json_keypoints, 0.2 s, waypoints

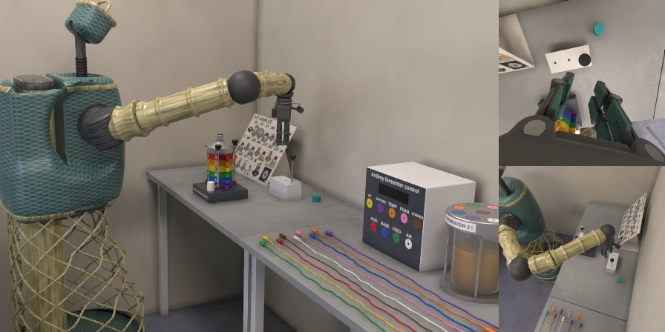R 812 -217 257, -1 0 -100, -50 -87 0, 38. Base. Camera -618 -2487 780, 48 85 -23, 87 -49 2
{"arm": {"points": [813.5, -217.4, 376.6, 826.7, -191.8, 256.6, 798.1, -241.9, 256.6]}, "base": [0.0, 0.0, 0.000]}

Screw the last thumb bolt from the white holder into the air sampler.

{"arm": {"points": [847.0, -230.0, 367.1, 859.7, -204.1, 247.1, 834.9, -256.2, 247.1]}, "base": [0.2, 0.0, 0.000]}
